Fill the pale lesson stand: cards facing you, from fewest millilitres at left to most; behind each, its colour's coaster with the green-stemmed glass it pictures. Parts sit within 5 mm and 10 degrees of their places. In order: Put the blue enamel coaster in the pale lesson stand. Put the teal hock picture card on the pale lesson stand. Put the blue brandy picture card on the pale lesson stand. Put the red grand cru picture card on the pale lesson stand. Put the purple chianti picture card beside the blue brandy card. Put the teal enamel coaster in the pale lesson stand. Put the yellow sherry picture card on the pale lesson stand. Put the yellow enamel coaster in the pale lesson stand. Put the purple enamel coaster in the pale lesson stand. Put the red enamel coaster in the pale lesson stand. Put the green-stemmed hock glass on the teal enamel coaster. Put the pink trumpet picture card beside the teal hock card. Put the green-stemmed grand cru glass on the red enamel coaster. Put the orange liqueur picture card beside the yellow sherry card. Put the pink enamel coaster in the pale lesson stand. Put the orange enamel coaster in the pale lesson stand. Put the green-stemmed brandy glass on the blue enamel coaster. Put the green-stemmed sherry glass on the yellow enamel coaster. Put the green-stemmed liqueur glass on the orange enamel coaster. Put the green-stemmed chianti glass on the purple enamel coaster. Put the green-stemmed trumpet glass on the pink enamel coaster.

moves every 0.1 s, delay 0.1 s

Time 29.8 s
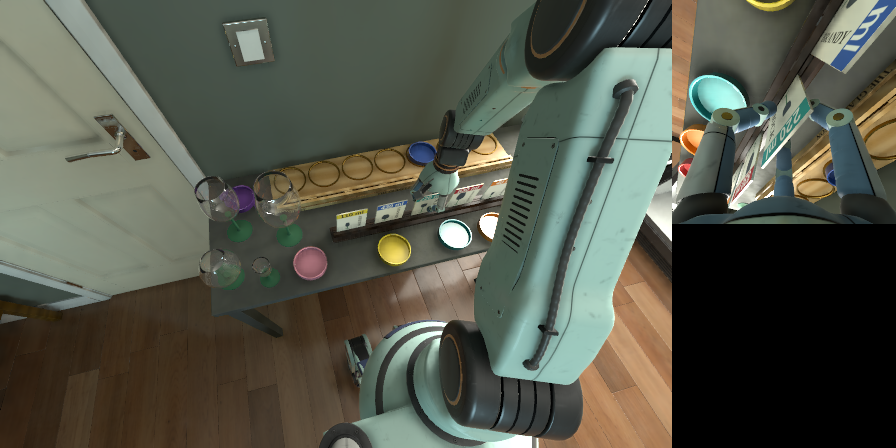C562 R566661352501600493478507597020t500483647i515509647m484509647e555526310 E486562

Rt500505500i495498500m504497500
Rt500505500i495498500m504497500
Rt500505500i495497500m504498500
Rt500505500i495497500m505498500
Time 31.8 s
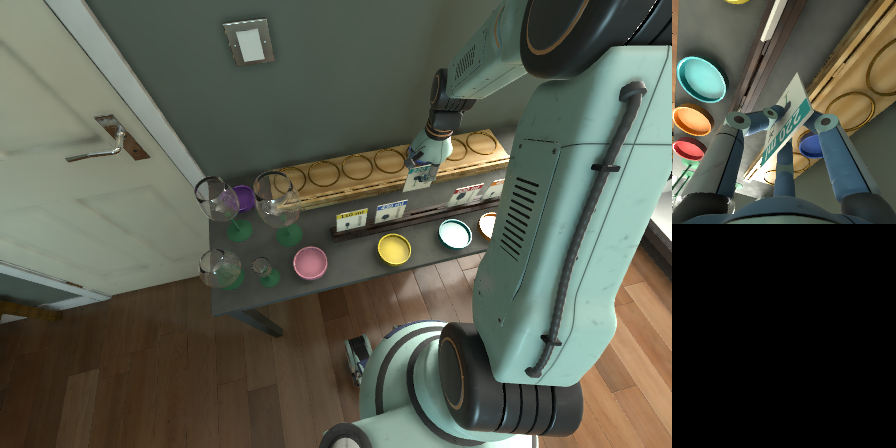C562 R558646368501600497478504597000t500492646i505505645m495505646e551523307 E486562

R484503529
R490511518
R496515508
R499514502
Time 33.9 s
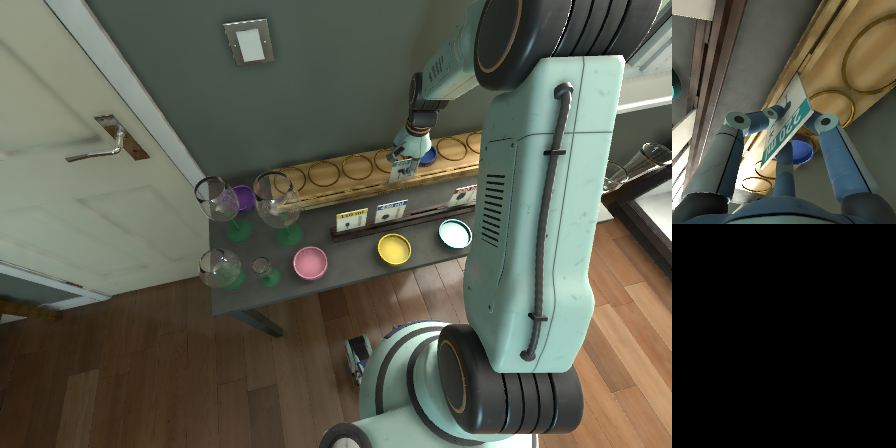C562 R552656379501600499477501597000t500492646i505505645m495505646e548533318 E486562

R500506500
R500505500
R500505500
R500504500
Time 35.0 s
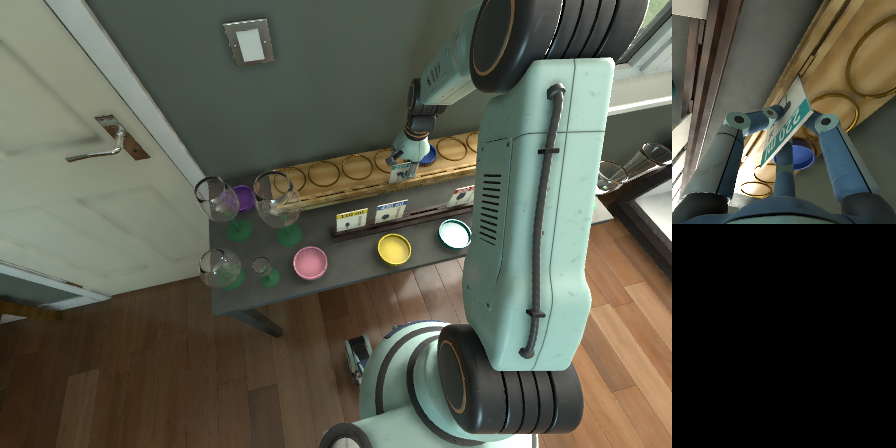C562 R552659379501600499477501597000t500491646i505505646m494505646e548534319 E486562

R500500500t500491499i509504499m491504499
R500499500t500484499i513506500m487506500
R500494500t500488501i512505501
R500488500t500495501m493503501
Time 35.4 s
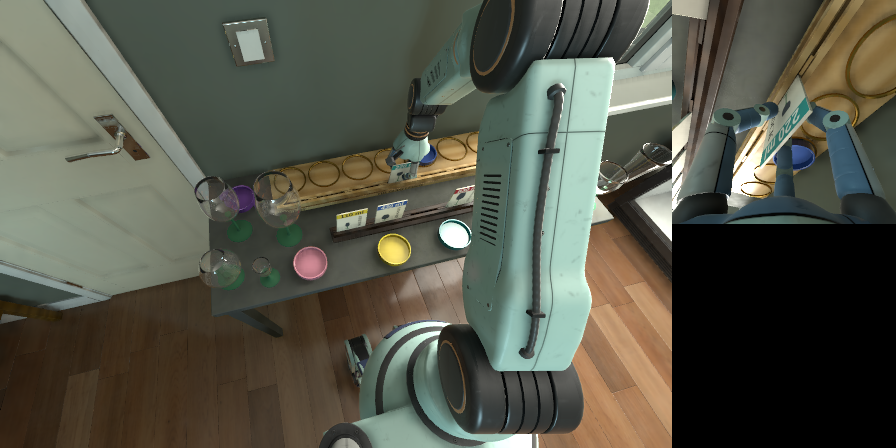C562 R552659379501600499477501597019t500481646i513509645m486509646e548534319 E486562

R500479500
R499469499
R498459496
R497454491499500500500
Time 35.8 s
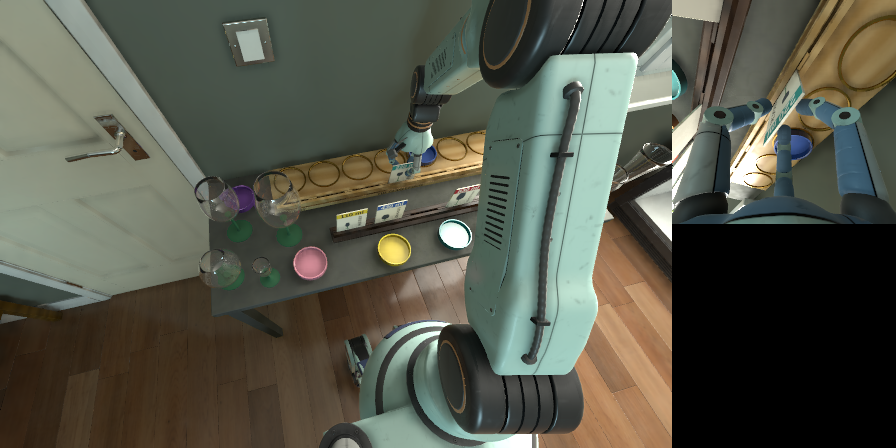C562 R552650379501600499477501597032t500476647i520512646m480512646e548529315 E486562

R495456485498500500500
R492463480m499500500
R489476473498501500500
R487489466
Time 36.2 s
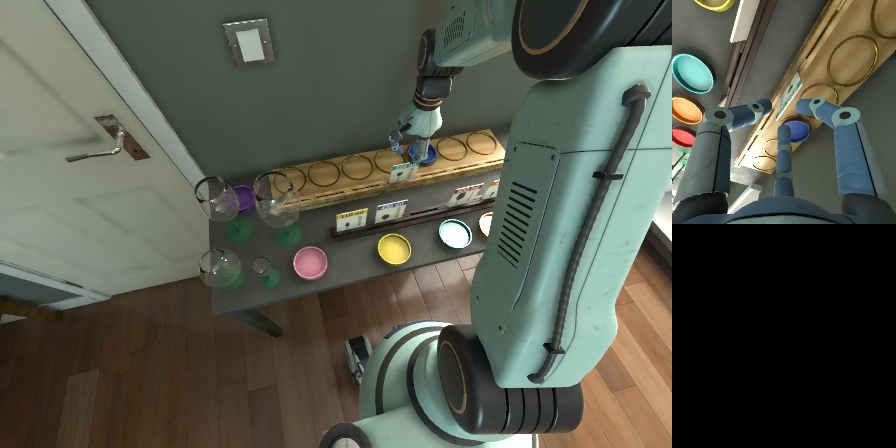C562 R549632373501600498477502597032t500476647i521512646m479512646e547519303 E486562

R486502461497500499500
R485512458497500499500
R486519462
R488521468
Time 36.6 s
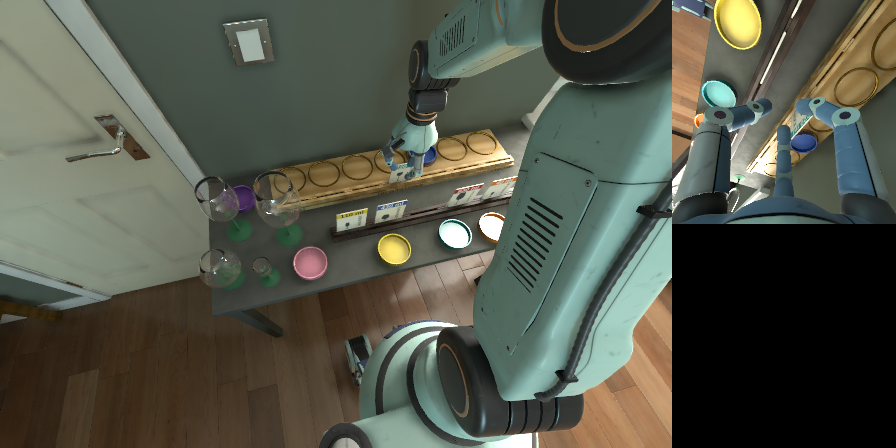C562 R543631356502600495478505597033t500476647i521512646m479512646e545513293 E486562

R492521478498500500500
R495518489
R498515496
R500512499
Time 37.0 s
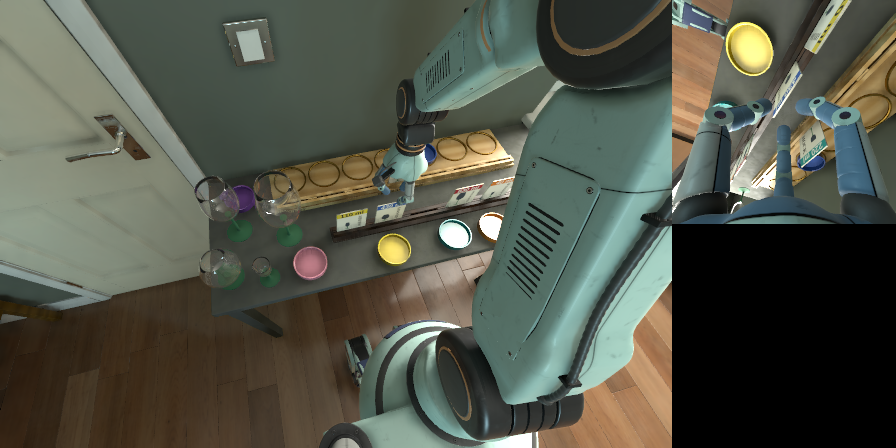C562 R539640346502600494478507597033t500476647i521512646m479512646e543513292 E486562

R500508500
R500505500
R500503500
hold
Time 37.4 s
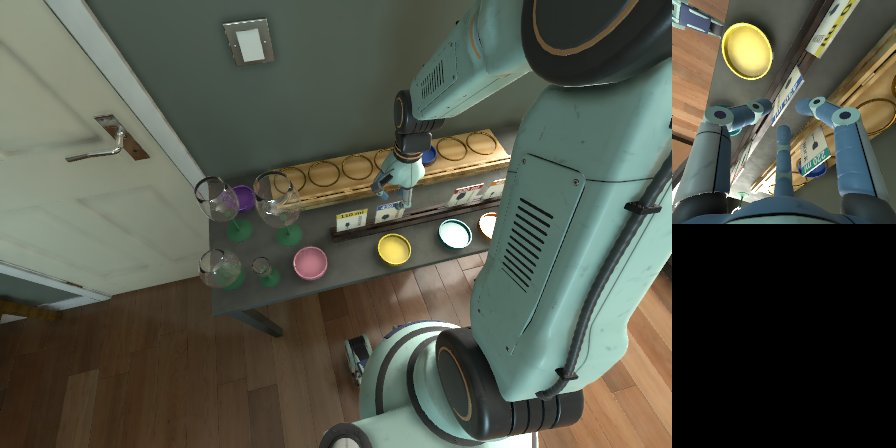C562 R539644346502600493478507597033t500476647i521512646m479512646e543515295 E486562

hold
hold
R500505500
R500511500
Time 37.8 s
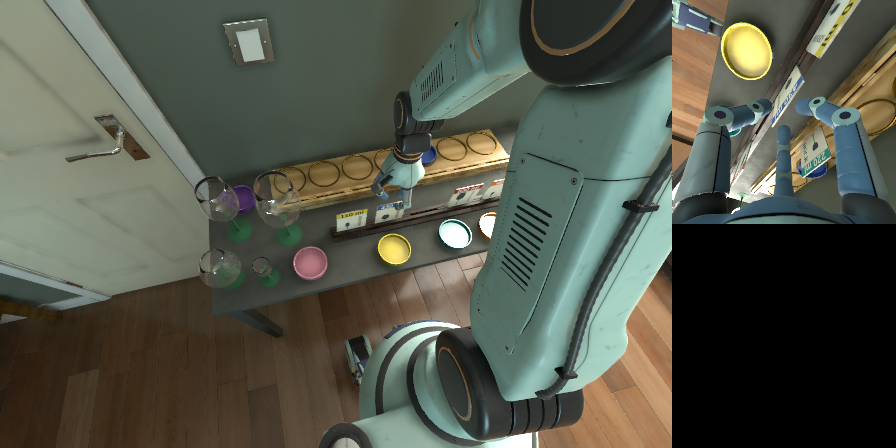C562 R539645346502600493478507597033t500476647i521512646m479512646e543515295 E486562

R500518501
R500522501
R500523500
R500521499
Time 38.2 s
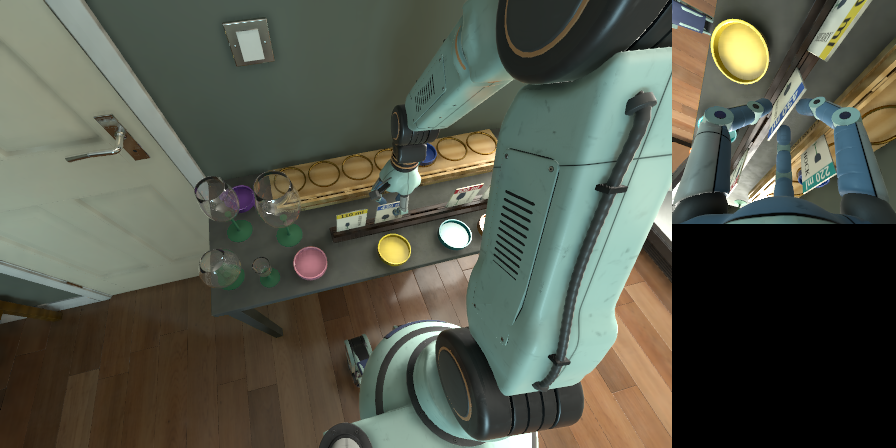C562 R539653346502600493478507597033t500476647i521512646m479512646e542518301 E486562

R500517499
R500513500
R500509500
R500506500
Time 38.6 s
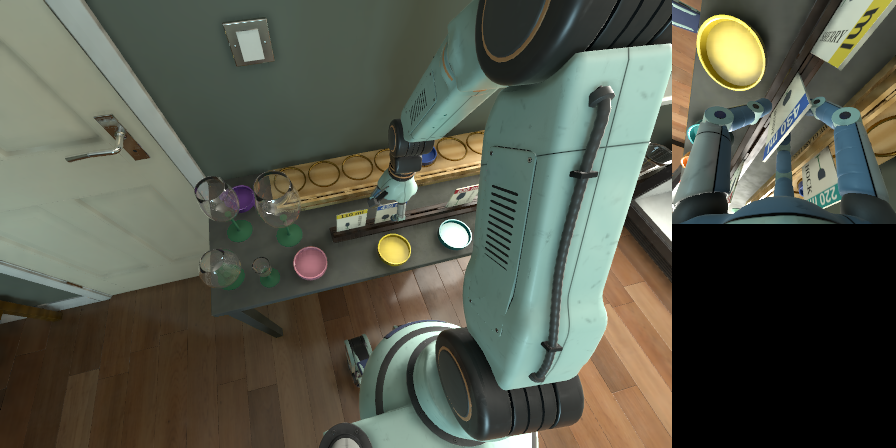C562 R539660346502600493478507597033t500476647i521512646m479512646e541522306 E486562

hold
R500501500
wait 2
Rt500505500i496498500m504498500
hold
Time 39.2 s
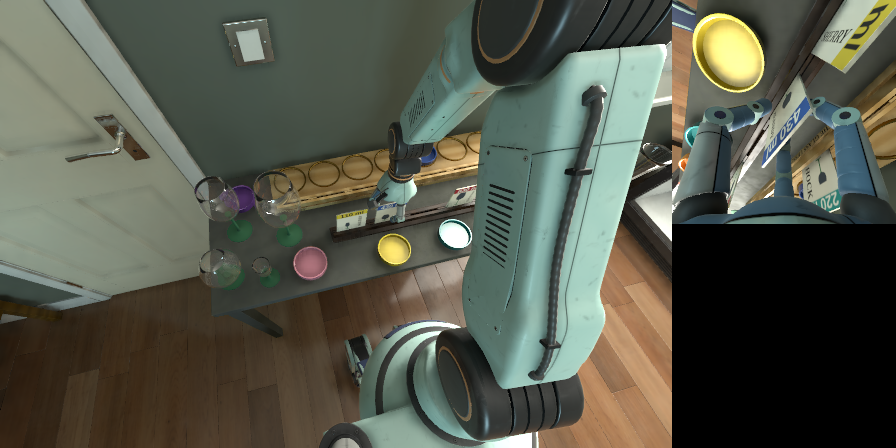C562 R539661346502600493478507597031t500477647i520512646m479512646e541523307 E486562

Rt500505500i496497500m504498500
Rt500505500i496497500m504498500
Rt500505500i496497500m504498500
Rt500505500i496498500m504498500
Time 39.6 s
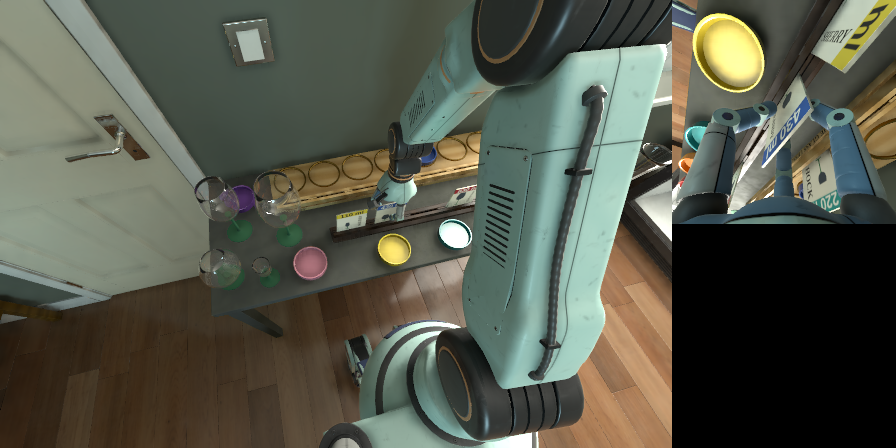C562 R539661346502600493478507597020t500483647i516509646m484509647e541523307 E486562

Rt500505500i496498500m504498500
Rt500505500i496498500m504497500
Rt500505500i496497500m504497500
Rt500505500i496497500m505497500
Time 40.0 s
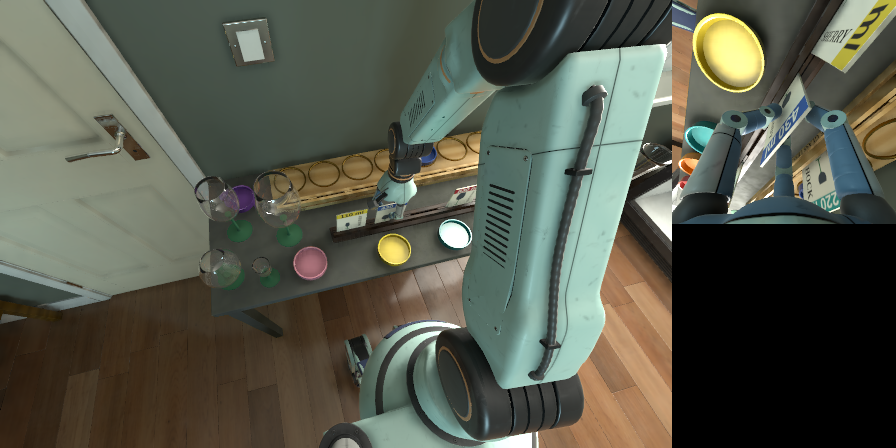C562 R539661346502600493478507597009t500489647i511507647m488507647e541523307 E486562

Rt500500499i500499500m505497500
Rm505497499
Rt500500499m506496499
Rt500516492i483490489m516490489
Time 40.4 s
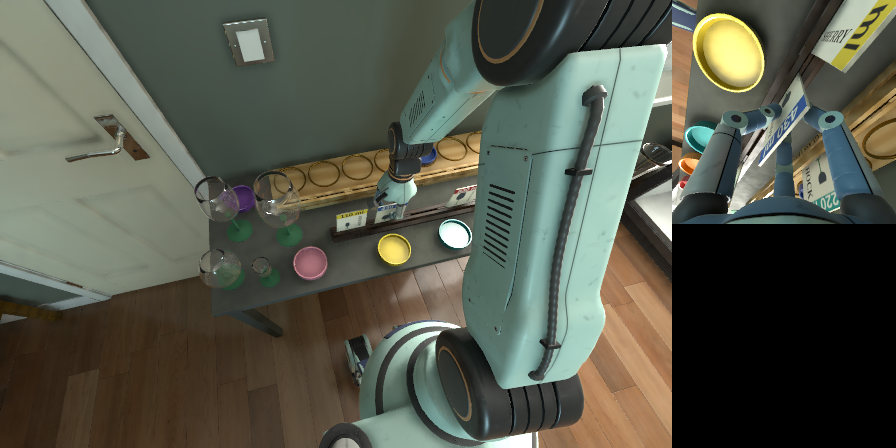C562 R539661346502600493478507597006t500488647i510506647m493505647e541523307 E486562

Rt500528483i469482475m528483475
Rt500535474i463478462m534478461
R500496500
R500490500t500532475m534478461
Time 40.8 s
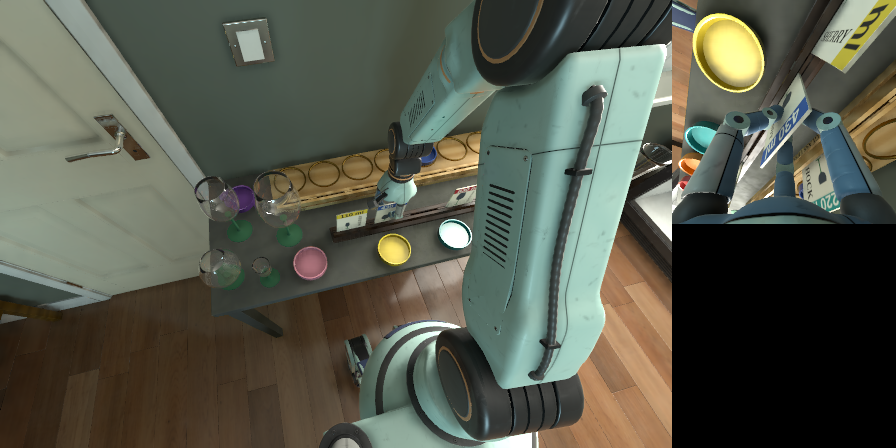C562 R539661346502600493478507597000t500492646i506505645m496504646e541523307 E486562

R503485501
R507482504
R517482509
R531485516
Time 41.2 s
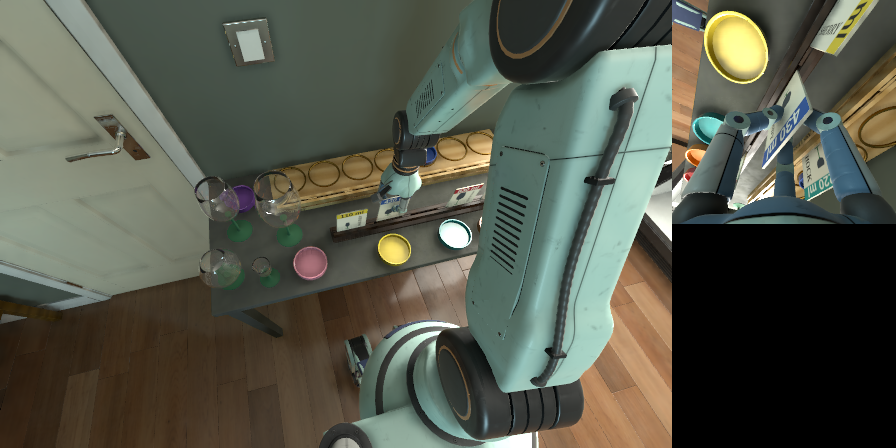C562 R541654347502600494478507597000t500492646i506505645m496505646e542520303 E486562

R541489521
R546493523501500500500
R547494525502500500500
R547493527502500500500
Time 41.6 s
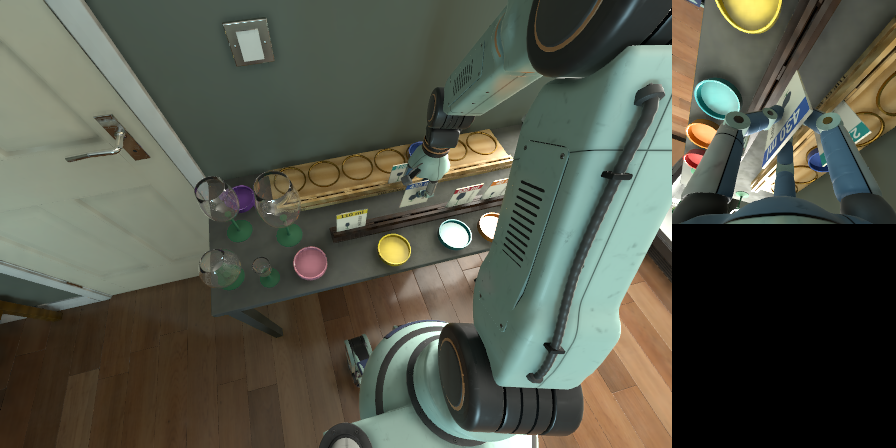C562 R559650356501600494478506597000t500492646i506505645m496505646e550520304 E486562

R545493529502500500500
R542492533503500500500
R531492535
R515491535
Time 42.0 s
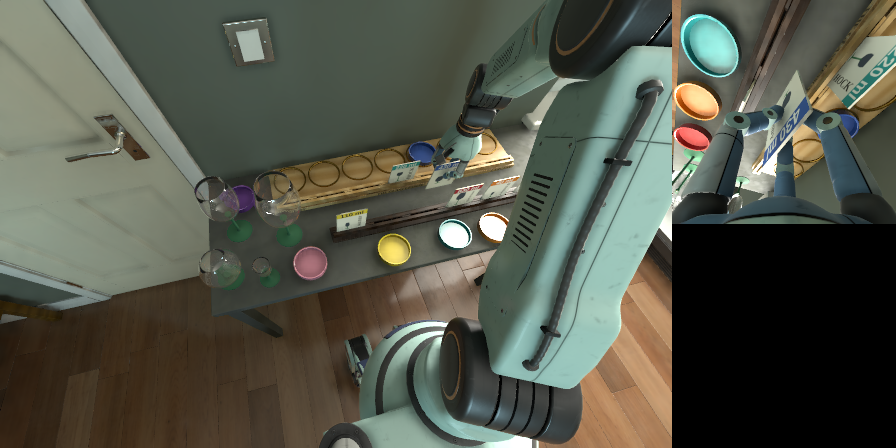C562 R578646369500600497478502598000t500492646i506505645m496505646e559524308 E486562

R504495533501500499500
R497502530
R495510522502500500500
R496516511
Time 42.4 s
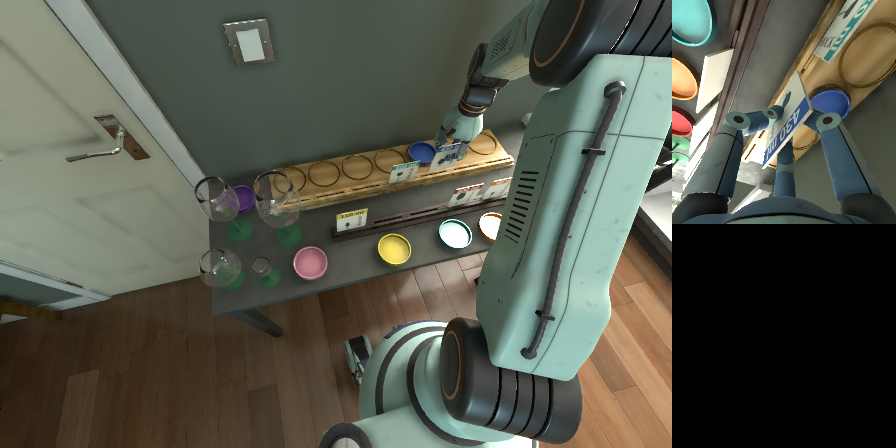C562 R580645383501600498478502598000t500492646i506505645m496505646e561531315 E486562

R498516504
R499512501
R500508500
R500504500
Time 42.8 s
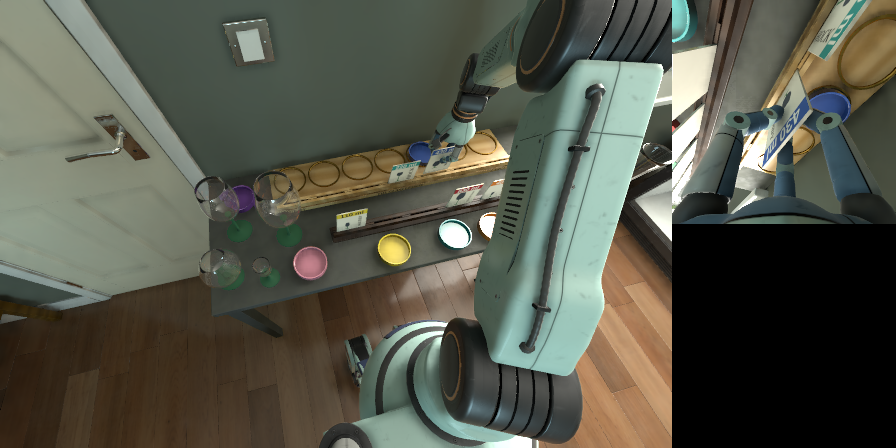C562 R580652385500600499478501598000t500492646i506505645m496505646e561535319 E486562

hold
hold
R500500500
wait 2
R500501500500501500500
R500502500500503500500
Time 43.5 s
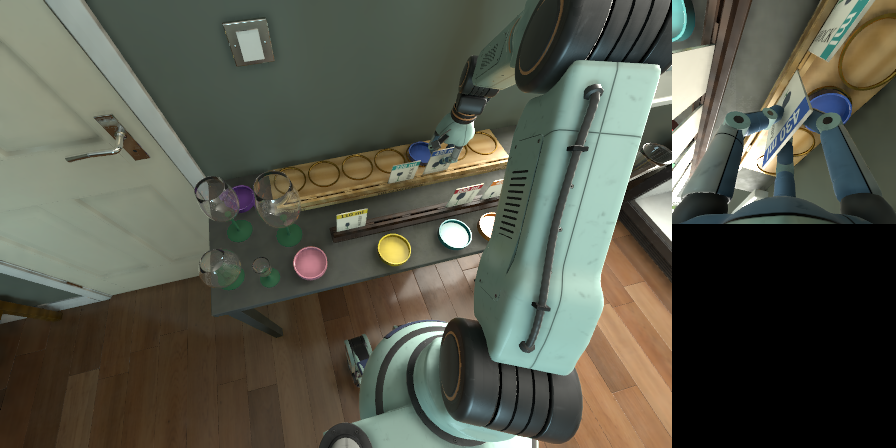C562 R580652385500600499478501598000t500492646i506505645m496505646e561536319 E486562

R501503501
R501503500
R500503500
R500503500
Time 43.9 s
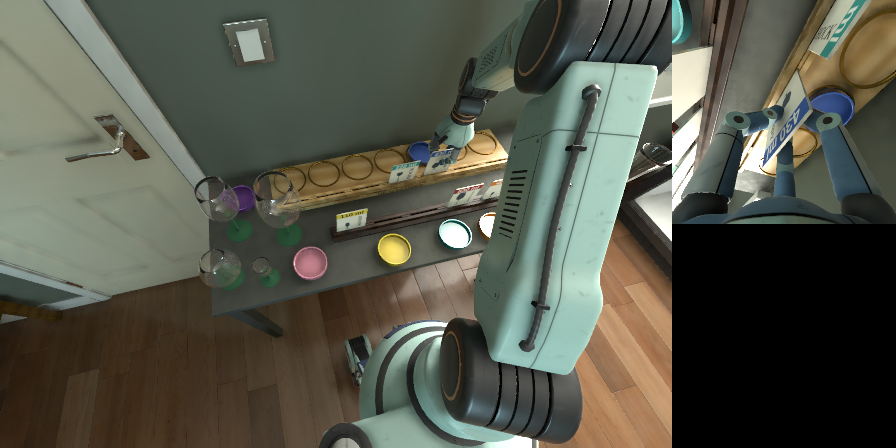C562 R580653385500600499481501598000t500492646i506505645m496505646e562536320 E486562

R500504500
R500504500
R500505500
R500505500
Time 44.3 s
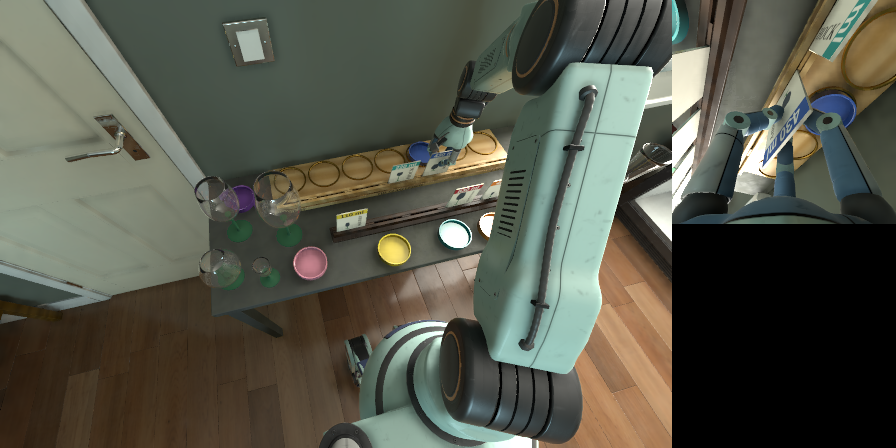C562 R580655385500600499481501598000t500492646i506505645m496505646e562537320 E486562

R500506500
R500506500
R500506500
R500505500
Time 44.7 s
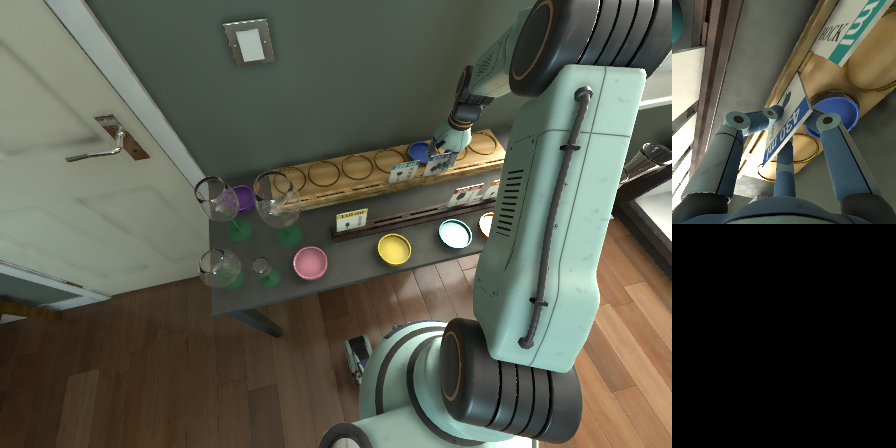C562 R580658385500600499481501598000t500492646i506505645m496505646e562539322 E486562

R500504499
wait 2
R500500500
hold
Rt500517489i480487484m520487483
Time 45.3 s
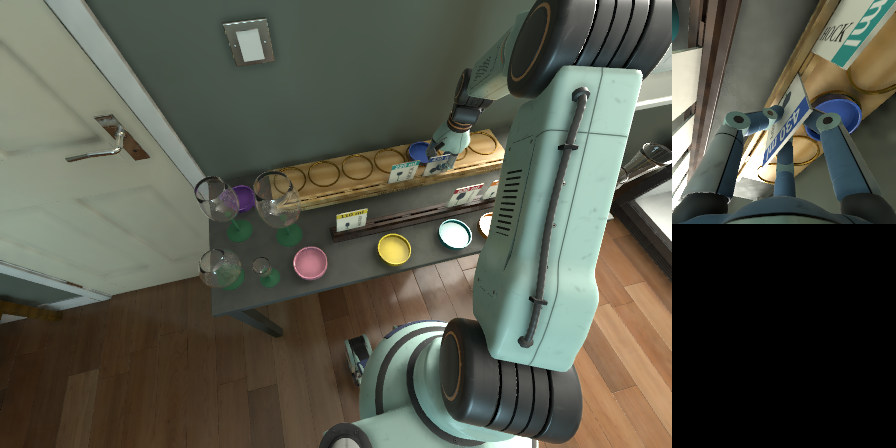C562 R580659385500600500481501598000t500492646i506505645m496505646e562539322 E486562

R500499500t500500501i499500500m501500500
Rt500498500i502501500m498501500
R500499500t500496500i503502500m497502500
Rt500490499i508504500m490505500
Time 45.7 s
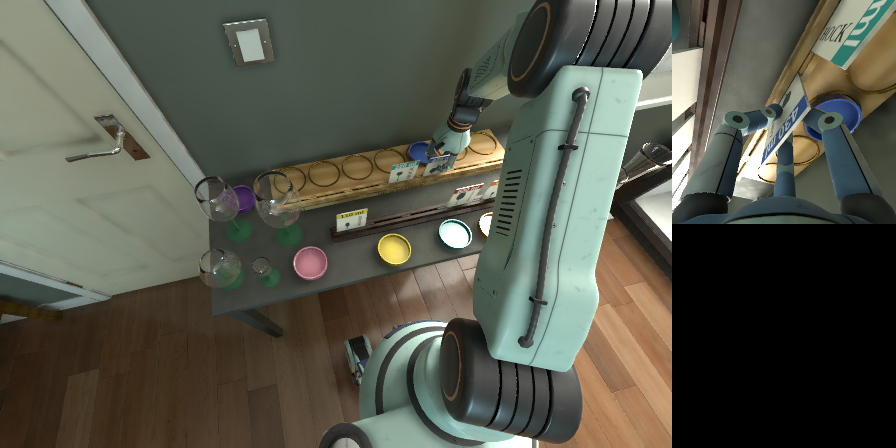C562 R580659385500600499480501598004t500489647i508506646m494506647e562539322 E486562

Rt500484499i511506501m486506500
R500497500t500489500i510505501
R500492500i507503501
R500483500m496501500
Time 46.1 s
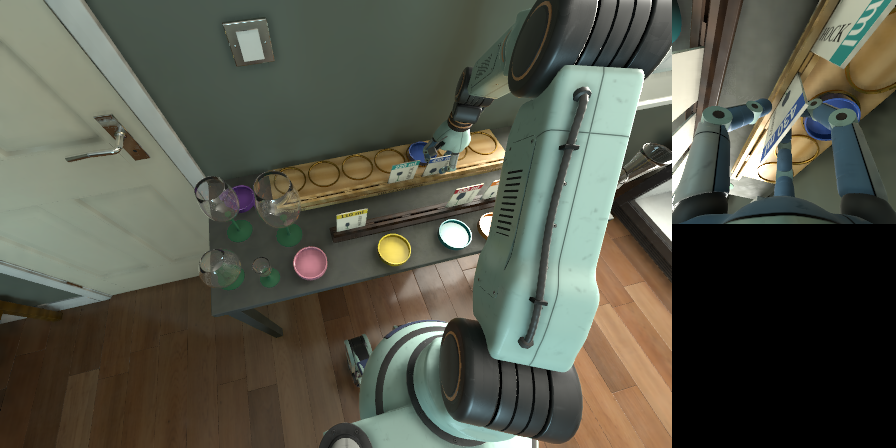C562 R580658385500600499480501598029t500475646i518512646m482512646e562539322 E486562

R500473499
R502462496t500501500i501500500
R505455492499500500500
R508457486498500500500
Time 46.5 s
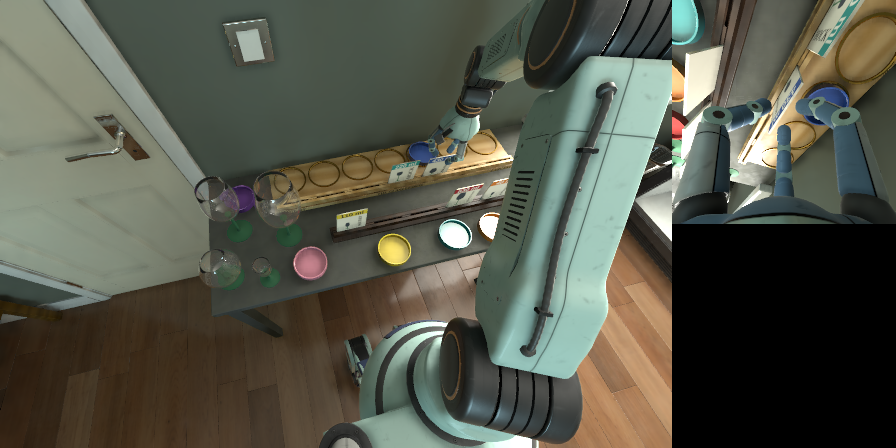C562 R580644384500600500481501598033t500475646i521512647m479512646e561533317 E486562

R511465480498499500500
R515479473497499499500
R519494466497499499500
R521506463497499500500
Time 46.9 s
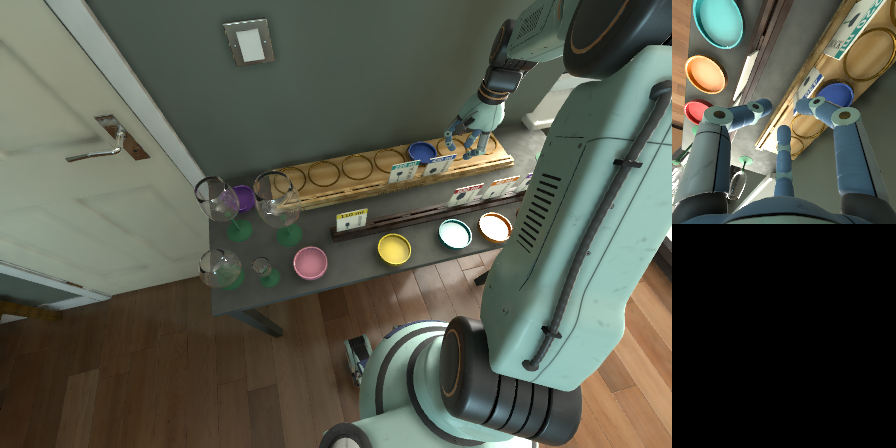C562 R586632373501600496479504598032t500476646i521512647m479512646e561524307 E486562

R520514464498499500500
R515518472
R509519483
R504518492
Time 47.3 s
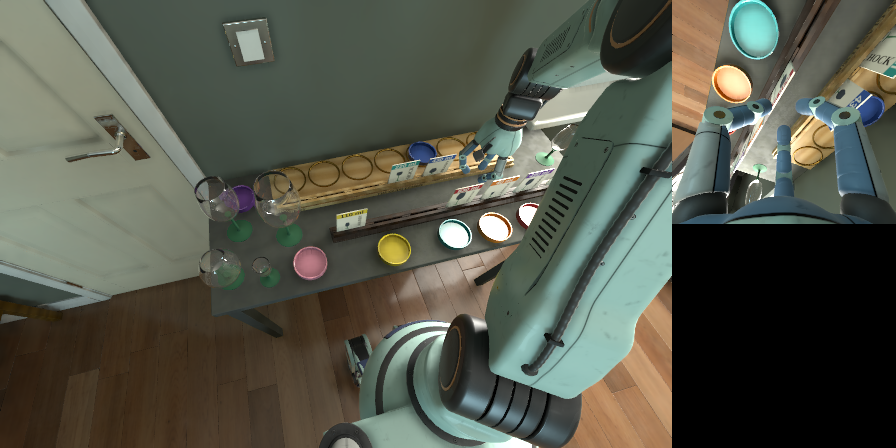C562 R593638360501600495478505597032t500476646i521512647m479512646e564520302 E486562

R501514498499500500500
R500510500
R500507500
R500504500
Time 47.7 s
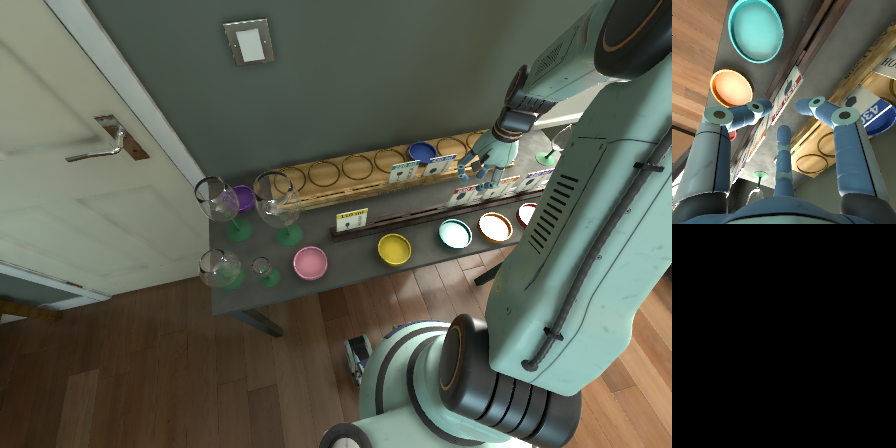C562 R593644358501600494478506597032t500476646i521512647m479512646e565522304 E486562

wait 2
R500500500
hold
R500503500
R500508500
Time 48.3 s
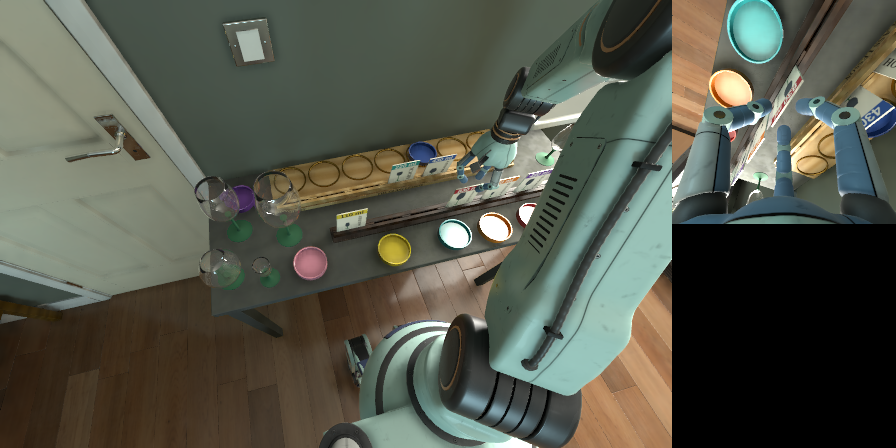C562 R593644358501600494478506597032t500476646i521512647m479512646e566523305 E486562

R500514500499500500500
R500520500
R500523501
R500522500
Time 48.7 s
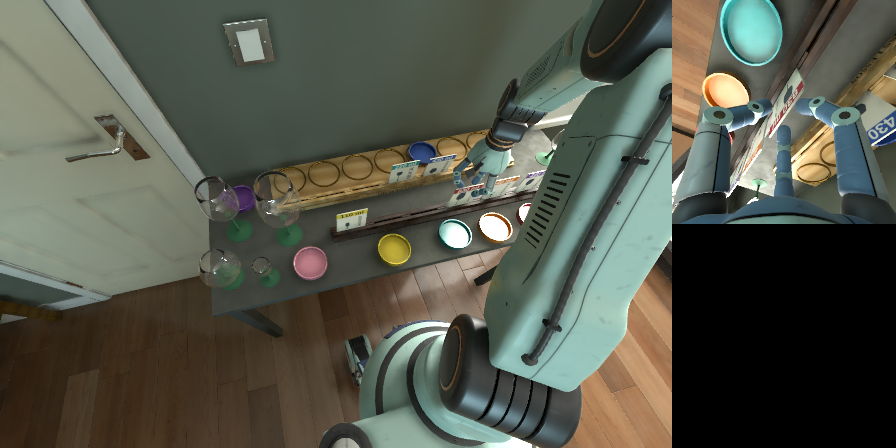C562 R593652358501600493478507597032t500476646i521512647m479512646e567526308 E486562

R500519500
R500515500
R500511500
R500508500
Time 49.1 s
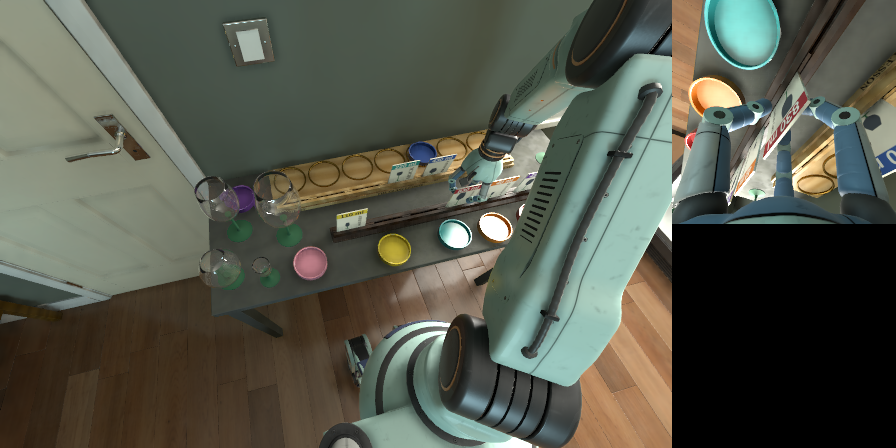C562 R593659358501600493478507597032t500476646i521512647m479512646e568530312 E486562

R500504500
hold
hold
Rt500504500i496498500m504498500
hold
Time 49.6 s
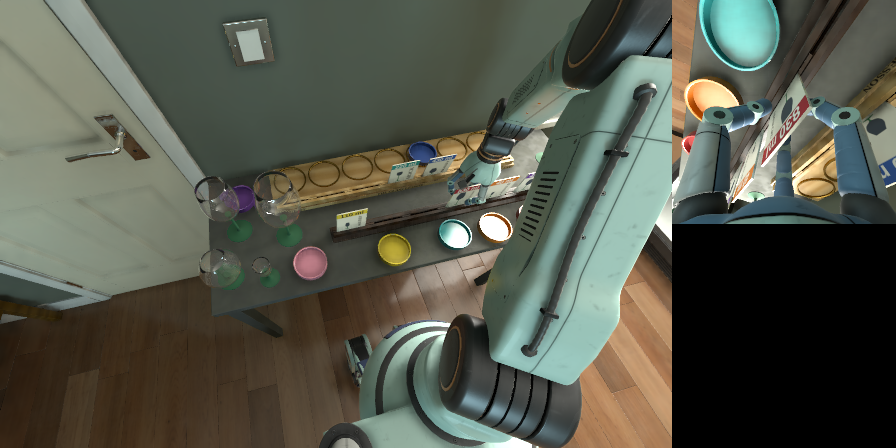C562 R593661358501600493478507597032t500476646i521512647m479512646e569531313 E486562

Rt500504500i496497500m504498500
Rt500504500i496497500m504498500
Rt500504500i496497500m504498500
Rt500504500i495498500m504498500
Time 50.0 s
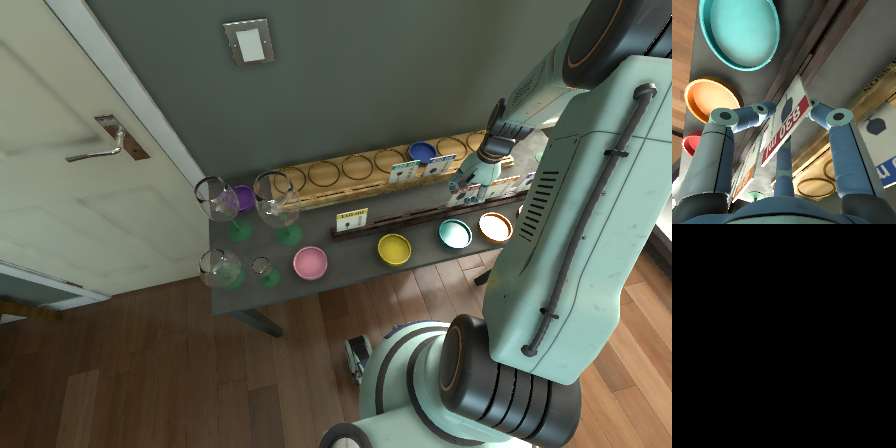C562 R593661358501600493478507597021t500482646i516509647m484510646e569531313 E486562

Rt500504500i495498500m504497500
Rt500504500i495498500m504497500
Rt500504500i495497500m504497500
Rt500504500i495497500m504498500
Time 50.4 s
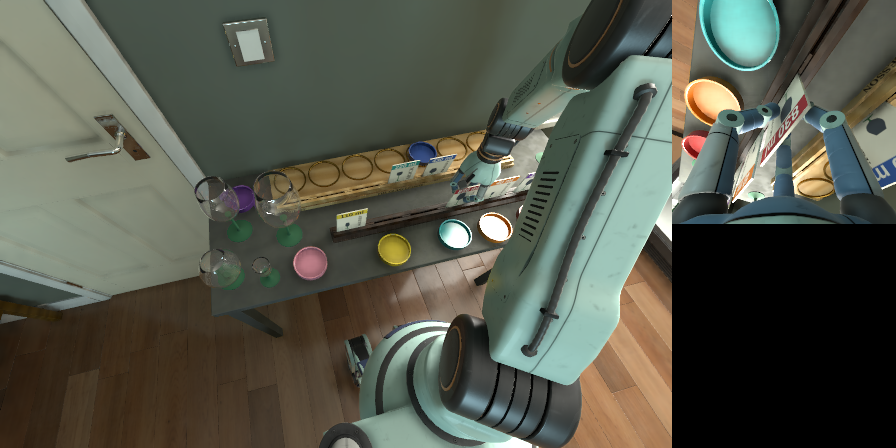C562 R593661358501600493478507597010t500487646i510506647m488507647e569531313 E486562

Rt500504501i495497500m504498500
Rt500499500i499499499m505497500
R500501500m505497500
Rt500503499i497497499m502499499
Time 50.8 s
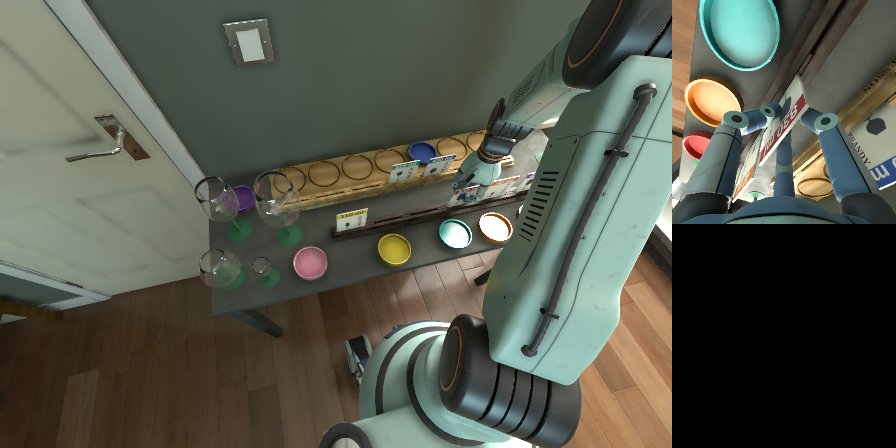C562 R593661358501600493478507597004t500487647i507505647m492505647e569531313 E486562

Rt500517492i481489488m516490488
Rt500528483i468481472m529483472
Rt500534474i462477457m537478459
Ri463478458
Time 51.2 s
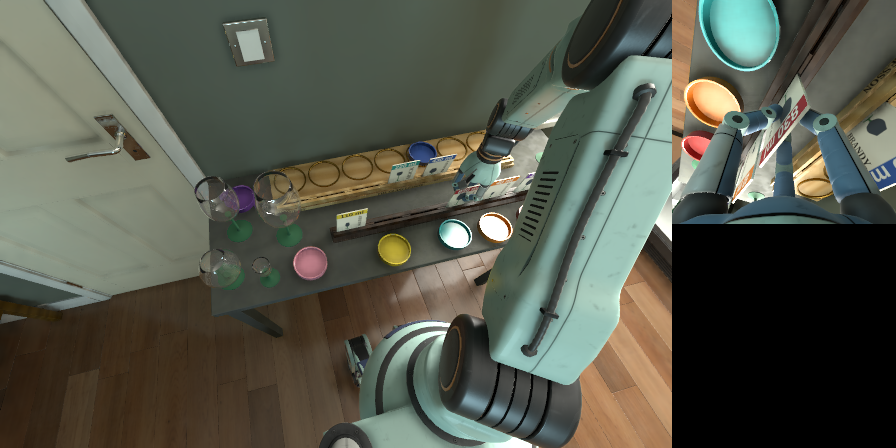C562 R593661358501600493478507597000t500491646i505504646m495504646e569531313 E486562

R500496500t500532475i463478459m535479461
R500490500
R499484501
R499479505
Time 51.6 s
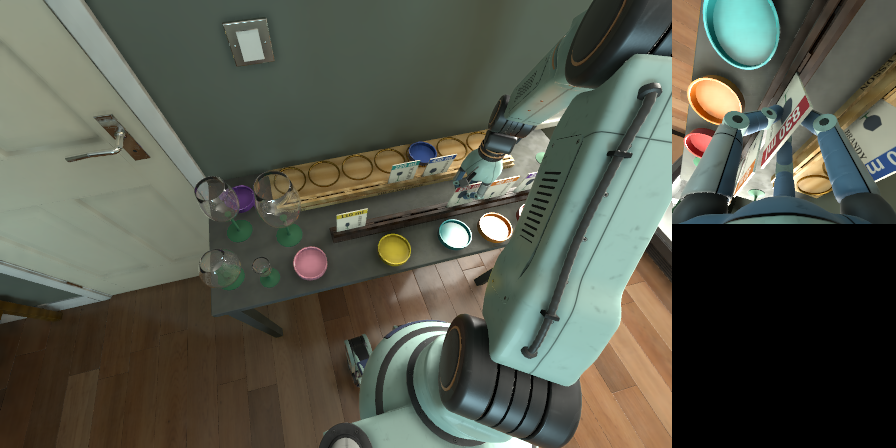C562 R593658358501600493478507597000t500491646i504504646m495504646e568530312 E486562

R497477514
R494480526
R498485534500500500500
R509488536501500500500
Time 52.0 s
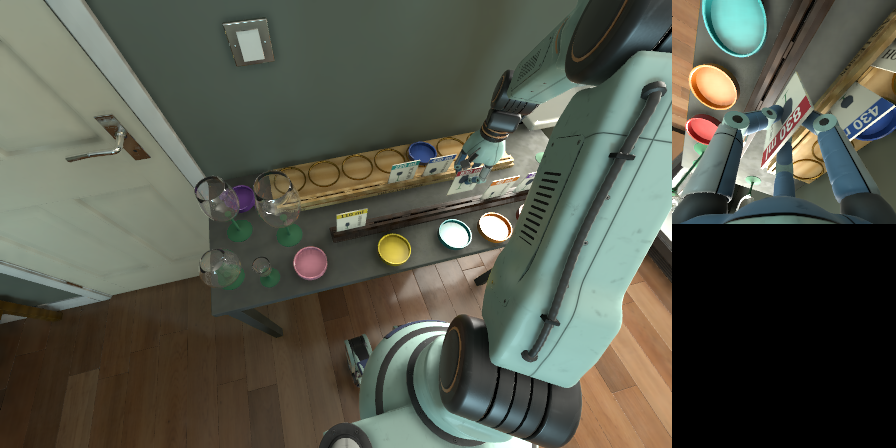C562 R592649367501600493478507597000t500492645i504504646m495504646e566528311 E486562

R522490534502500500500
R534492532
R541493529502500500500
R545494527
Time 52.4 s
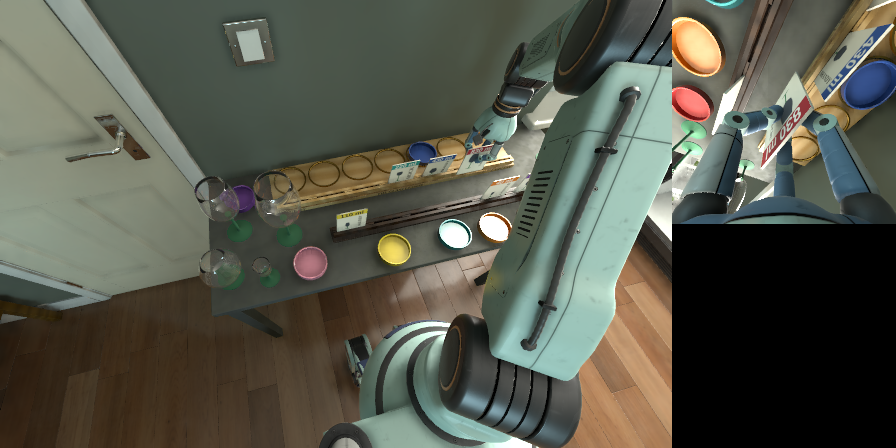C562 R603645381501600494478506597000t500492645i504504646m495504646e571535317 E486562

R546495525502501500500
R546498525502501500500
R544502523502500500500
R539507520502500500500t500531476
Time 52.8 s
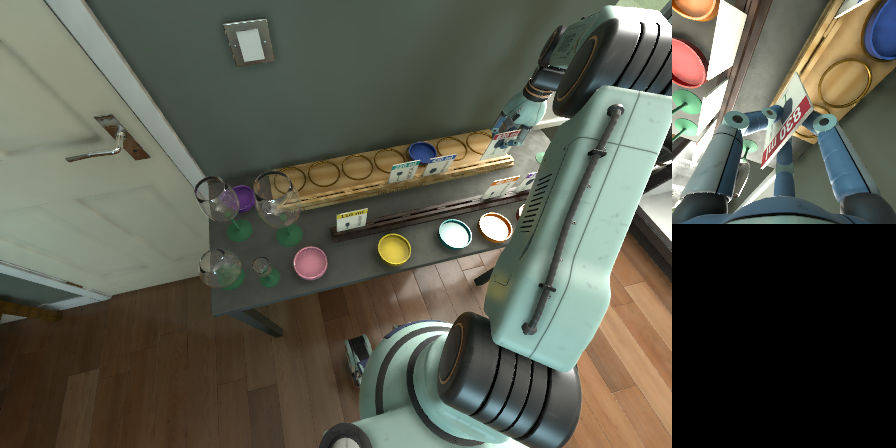C562 R624643392500600497479503598000t500492645i504504646m495504646e582548322 E486562

R529511515
R516515509
R507515504
R502512501
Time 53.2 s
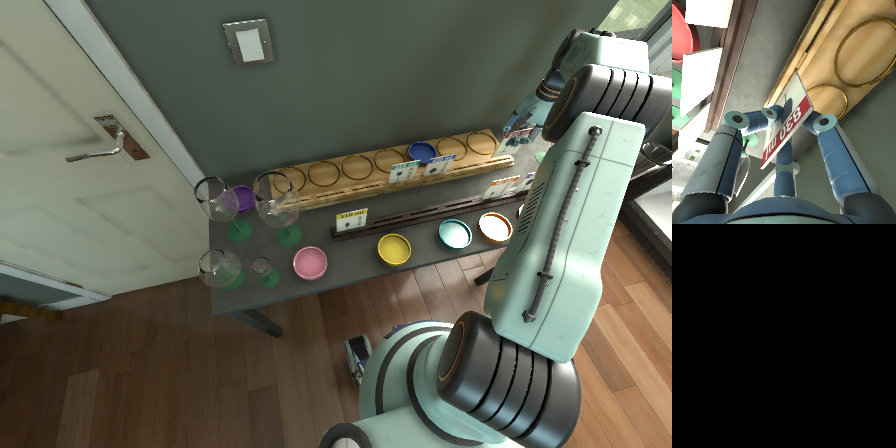C562 R634648397500600498479502598000t500492645i504504646m495504646e590563326 E486562

R500507500
R500503500
R500501500
hold
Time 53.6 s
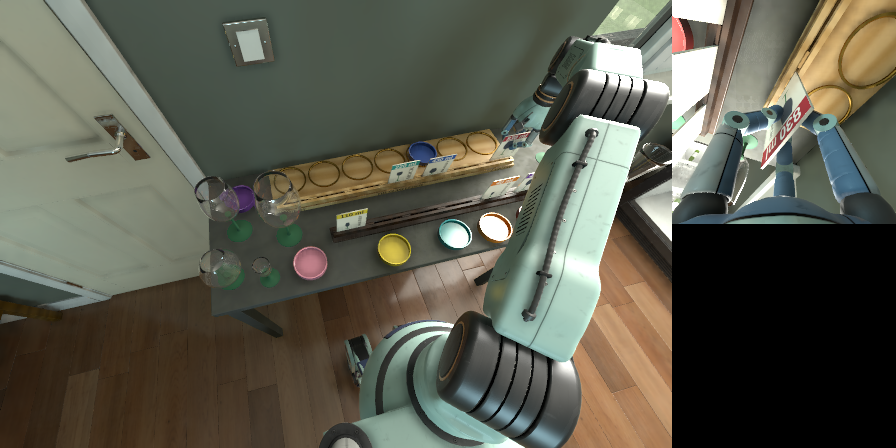C562 R634651397500600498479502598000t500492645i504504646m495504646e591565327 E486562

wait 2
R499501501
R498503501500499500500
R497504501500498500500
R498504501
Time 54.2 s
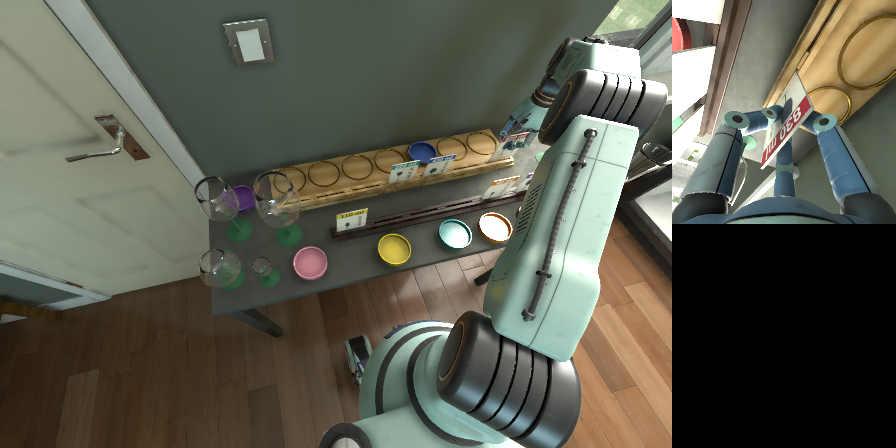C562 R634652397500600498478502598000t500492645i504504646m495504646e590565327 E486562

R500504500
R500505500
R500505500
R500505500
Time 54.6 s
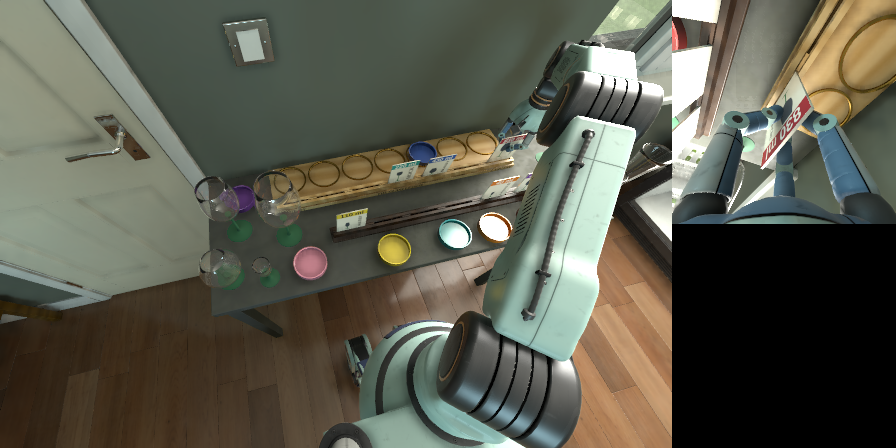C562 R634654397500600498478502597000t500492645i504504646m495504646e590566327 E486562

R500505500
R500505500
R500505500
R500505500
